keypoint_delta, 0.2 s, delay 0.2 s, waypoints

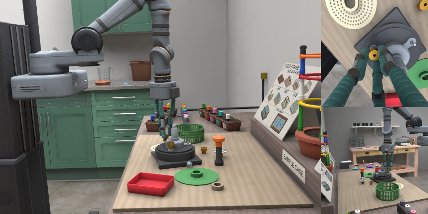R 4 329 1250, 0 100 0, 98 0 22, 24. Base. Camera 439, -1 18 98, 100 4 0

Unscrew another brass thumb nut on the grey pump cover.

R501500500491500498511499501 B500500500
